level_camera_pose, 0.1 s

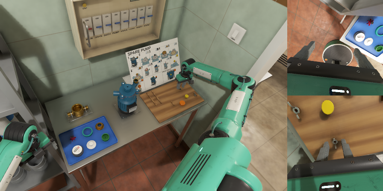R 358 960 893, 0 100 0, -90 0 -43, 35. L -352 791 286, 0 100 0, 63 0 78, 110. Base. Camera 996, 7 77 63, 100 -9 0
R590740473500600500410500457035 L412698321500600500563500578110 B500500500

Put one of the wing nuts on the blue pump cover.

R589743473499600500410500457035
